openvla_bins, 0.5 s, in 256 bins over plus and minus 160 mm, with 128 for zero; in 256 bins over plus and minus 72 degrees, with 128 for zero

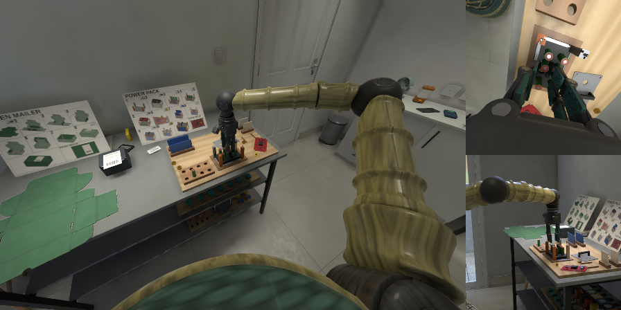R -23 -49 787, 1 73 69, -49 -60 64, 30. Camera 618, 0 -74 -67

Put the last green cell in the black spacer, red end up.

67 145 81 140 143 112 68
